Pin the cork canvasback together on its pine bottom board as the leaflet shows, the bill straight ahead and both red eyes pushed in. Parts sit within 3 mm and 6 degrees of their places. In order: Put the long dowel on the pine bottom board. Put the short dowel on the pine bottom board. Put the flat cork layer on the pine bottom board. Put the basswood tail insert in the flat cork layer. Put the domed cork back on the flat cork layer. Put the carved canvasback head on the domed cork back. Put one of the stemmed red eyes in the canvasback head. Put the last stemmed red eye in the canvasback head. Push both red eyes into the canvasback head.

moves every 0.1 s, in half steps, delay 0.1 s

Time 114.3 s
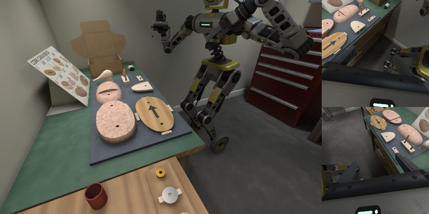C533 R498537545499558418401488493110e514570618 L559529445439567543563508577110e646541424

hold
B501500503
B502500510
B504500521
B507500532
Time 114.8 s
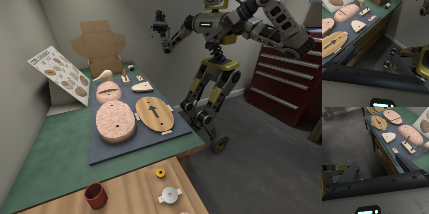C533 R497537542502558418401488489110e511570615 L562529444438567541561508579110e649541426

L501500498 B510500541
R499500497 B511501549
B513501557
B514501564
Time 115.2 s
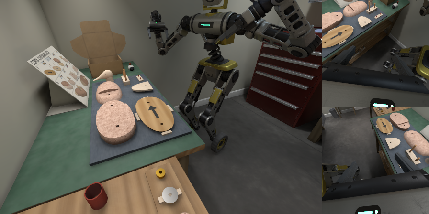C533 R494537524514558420404488475110e497570599 L573529437432567531548508587110e662541432

L500500500 B515501570
B516501574
R501500498 B517501577
B518501578
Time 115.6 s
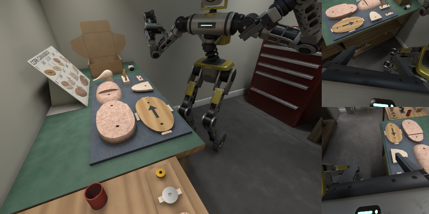C533 R495537497532558425412488454110e480570571 L591529430427567515527508596110e679541446

B518501578
B517501576
B516501573
B515501569
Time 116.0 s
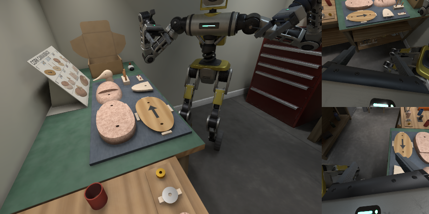C533 R502537470549558434425488434110e471570538 L611529428426567498504508600110e693541463

B514501564
B513501557
R499500502 B511501549
B509500540
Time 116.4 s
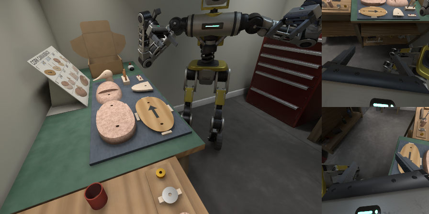C533 R512537451560558444438488422110e469570512 L627529429427567484486508599110e701541479

B506500531
R499500502 B504500521
B502500510
R499500502 L498500499 B505500502
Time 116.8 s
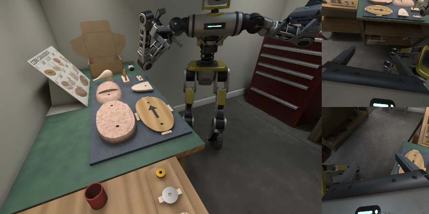C533 R516537445563558448444488418110e469570503 L633529430429567479479508598110e703541485

B514500500
B526500500
B539500500
B549500500
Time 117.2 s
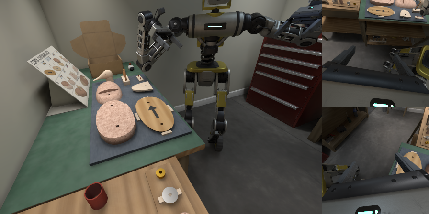C533 R514537435563558448444488418110e467570493 L631529420429567479479508598110e701541475

B556500501
B560500501
B561500500
B559500500
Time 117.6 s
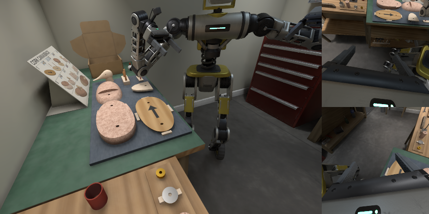C533 R509537409563558448444488418110e463570467 L626529394429567479479508598110e697541449

B555500500
B548500501
B537500501
B525500500
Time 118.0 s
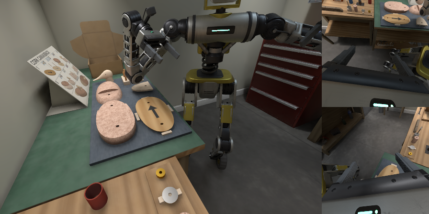C533 R505537387563558449444489418110e459570446 L622529373429567479479508598110e693540428

B513500499
B504500497
B501500489
B504500476
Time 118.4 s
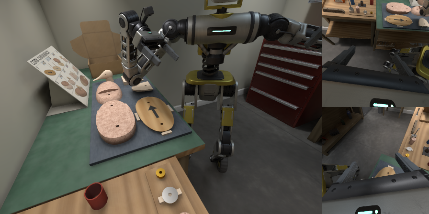C533 R504537385563558448443488419110e458570444 L620529369428567480481508598110e692541423

R498500499 B508500464
L497502498 B511500454
B513500446
R499500502 L498500499 B515499438
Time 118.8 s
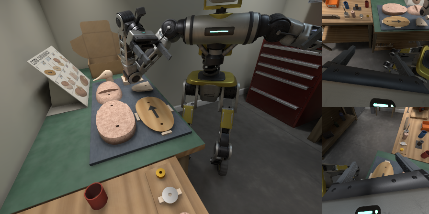C533 R493537391555558439432488427110e456570455 L606529359426567490494508599110e684541402

B516499432
B517499427
B517499425
B517499424
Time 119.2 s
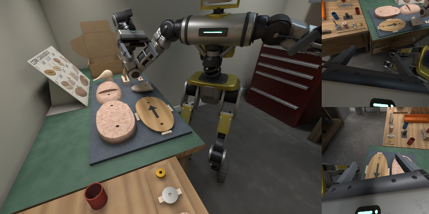C533 R478537402540558429418488444110e455570473 L581529346426567507516508598110e667540371

B517499426
B516499429
B515499434
B513499440
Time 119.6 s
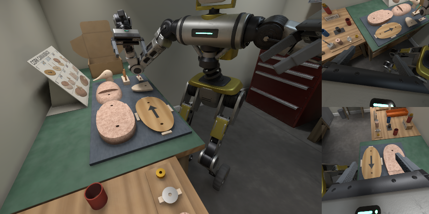C533 R465537417524558422408488464110e459570491 L553529339429567523537508592110e643540345

B511499449
R500500500 B509499458
B507500469
B505500480
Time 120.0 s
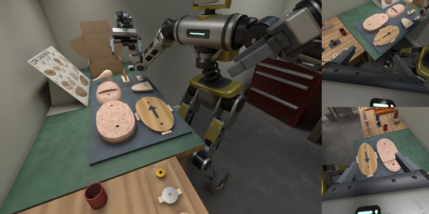C533 R459537427513558419404488476110e463570501 L536529338433567532549508587110e626540332

R501500498 L503500499 B502500491
R501500498
hold
hold
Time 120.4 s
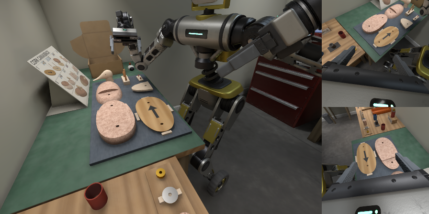C533 R459537428512558419403488478110e463570502 L534529338433567533551508586110e624540331

L500500500
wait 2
R499504506503498502460e500492512
R495508513508496507460e499484527
R493516526514494512460e501472544
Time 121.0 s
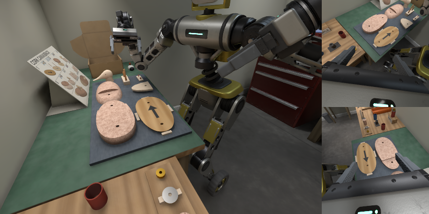C533 R458537429512559420404488477092e463568505 L534529338433567533551508586110e624541331

R488524537522492517460e503462557
R482534552530488524500e507446570
R478540563538484530500e512436578
R476544571543482533500e517430576
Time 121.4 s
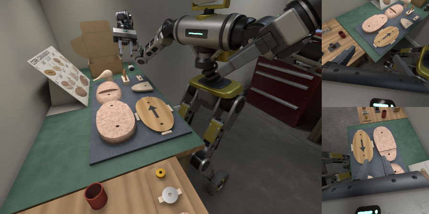C533 R455544438507575434409478466037e465557520 L534529338433567533551508586110e624541331

R475546578545480534500e524430568
R474546579547476531500e525436558
R474544579549476527500e523442545
R473542581550476526500e519450531
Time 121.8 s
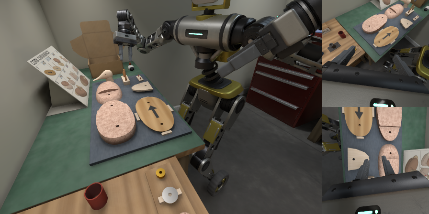C533 R449553455494593463423472443037e470543533 L534529338433567533551508586110e624540331

R474542579552474522500e517460528
R476538576549474518500e514472519
R479534571546476517500e515480515
R481528558539482513500e513484514
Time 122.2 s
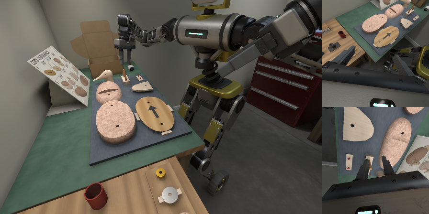C533 R443562472482598497440486421037e474537538 L534529338433567533551508586110e624541331

R483520546531486510500e510486510
R490512531521490507500
R495508518513494505500
R498504508
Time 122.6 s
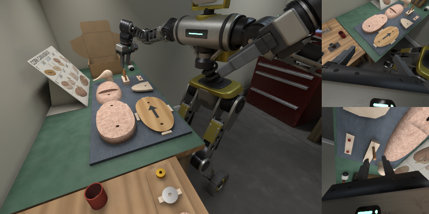C533 R440566481474596514449499414037e475536539 L534529338433567533551508586110e624541331

hold
R500500500
hold
R500502500
R497508501
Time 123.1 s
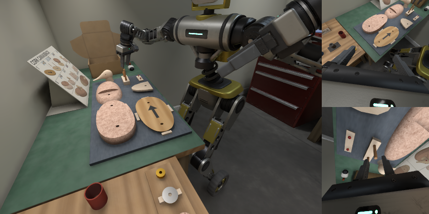C533 R440567482473595516450500414037e475536539 L534529338433567533551508586110e624541331

R495516504
R493530505
R489540508
R489542508
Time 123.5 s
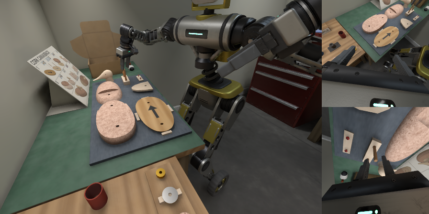C533 R438573483474595516450500414037e478538540 L534529338433567533551508586110e624541331

R490538506
R491528504
R494518503
R499510502
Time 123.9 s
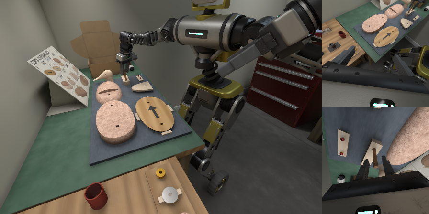C533 R436580484474595516450500414037e480539541 L534529338433567533551508586110e624541331

hold
R500500500
R500500500500500500464
hold
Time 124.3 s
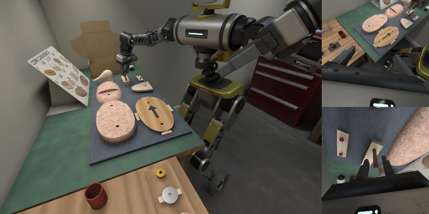C533 R436580484473595516450500414018e480540541 L534529338433567533551508586110e624541331

hold
hold
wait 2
R500486500
R498470499
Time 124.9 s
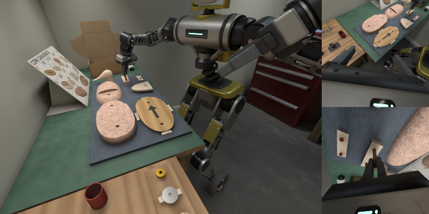C533 R436579484473595516450500414011e480539541 L534529338433567533551508586110e624541331

R498454495
R499446486500498500500
R497460460500496500500
R496482434500494500500
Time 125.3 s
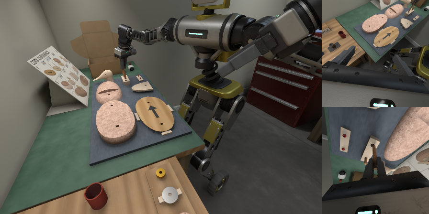C533 R436569480473595515451500413011e473533538 L534529338433567533551508586110e624541331

R497494411500492500500
R502500398498490499500e422366426
R512502392498490499500e429378405
R524504392497490498500e441404393
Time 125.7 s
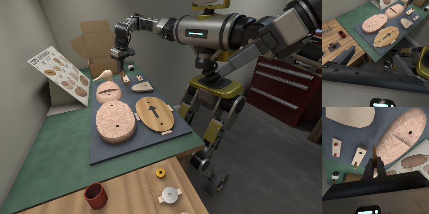C533 R437569459472595515457501410011e456505522 L534529338433567533551508586110e624541331

R535504396497490498500e452426388
R547504400498488499500e461444386
R557504403498488499500e472456386
R565504408497488498500e483466387
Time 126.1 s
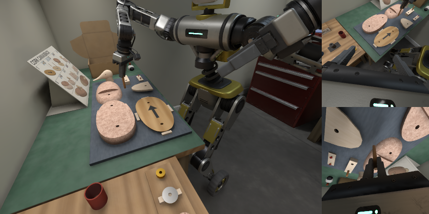C533 R447569437471595512464501407011e448491496 L534529338434567533551508586110e624541331

R574502418498490499500e491472389
R581502426498490499500e496482392
R578504438498490499500e483528415
R557502459498492499500e469572448
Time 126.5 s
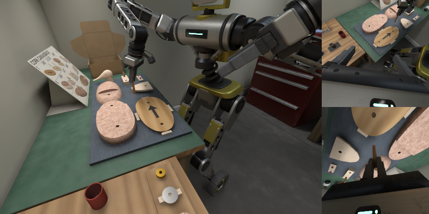C533 R464570421470595509471500404011e446489473 L535529338433567533551508586110e624541331

R526502482e479554481
R506500497e492520498
Re499504502
hold
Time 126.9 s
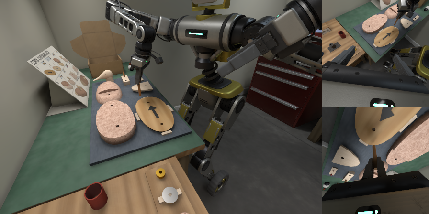C533 R468570419471595508473500404011e443496470 L534529338433567533551508586110e624541331

hold
R501500498501496498500
R502502497499490497500
R504502497499482497500e504486505
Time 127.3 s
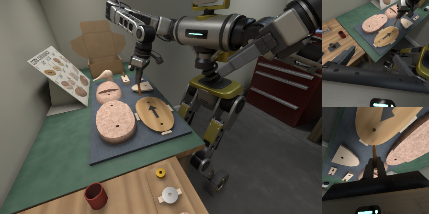C533 R468570418471596507476500403011e443497471 L534529338433567533551508586110e624541331

R505502496500472496500e509476505
R507502492500462496500e510472506
R508504493501454494500e508482511
R511502492501448494500e499498518
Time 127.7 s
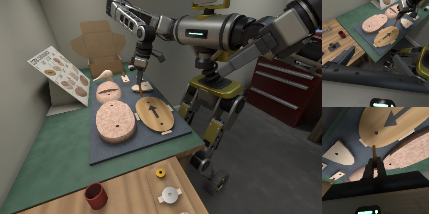C533 R469571417474596500504501400011e445492472 L534529338433567533551508586110e624541331

R512502491499444493500e497504521
R512504491499442493500e504490518
R513504493500440496500e506486517
R514502492499440497500e501502519
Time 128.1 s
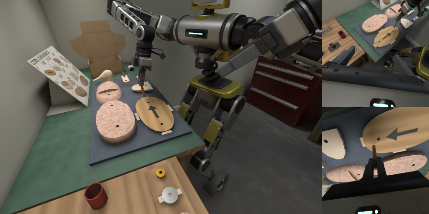C533 R472571416481598490547500412011e445490476 L534529338433567533551508586110e624541331

R512502491498442499500e495512520
R512504491496442500500e496508519
R512504491495442502500e505490516
R511504492494442503500e507488516
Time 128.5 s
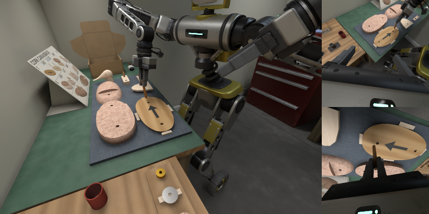C533 R475572413488597480581498441011e445491480 L534529338433567533551508586110e624541331

R513502493494444503500e501504519
R511502492494450503500e497510517
R510502494495456504500e498510512
R507504495496466503500
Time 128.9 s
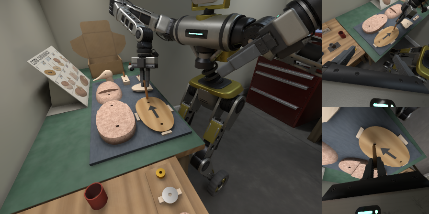C533 R477573412494596472597499476011e445492484 L534529338433567533551508586110e624541331

R506506497497476501500e501498503
R503512499499486502500
R503516499e502492488
R502514501e501494489
